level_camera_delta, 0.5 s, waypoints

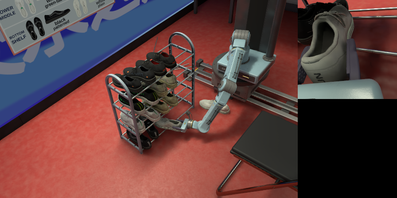R 53 1498 1381, -91 6 42, 42 -2 91, 58. Base. Camera 1593, -7 67 74, 99 10 0

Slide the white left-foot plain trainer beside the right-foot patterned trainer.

R467500547500517500492
